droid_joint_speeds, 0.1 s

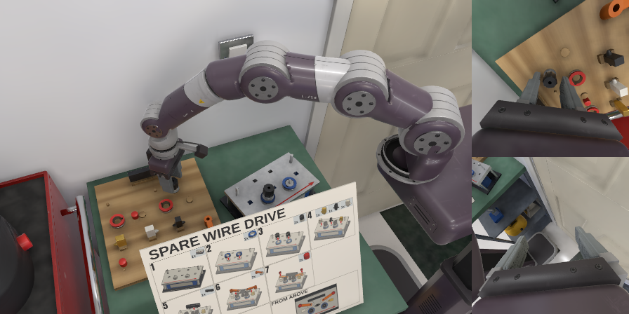R joints 52 9 32 132 59 46 18, 271 -234 188, 32 59 -74, 82 -56 -9, 94. L joints 60 64 11 57 0 48 -9, 327 645 54, 0 -1 -100, -77 64 0, 41. Torso joints 819. Base. Camera -293 706 884, 59 -23 -77, -36 -93 0

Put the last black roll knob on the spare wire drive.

[0.00, 0.00, 0.00, 0.00, 0.00, 0.00, 0.00, 0.00, 0.00, 0.07, 0.00, -0.05, 0.00, -0.02, 0.00, 0.57, 0.000, 0.000, 0.000, 0.00]
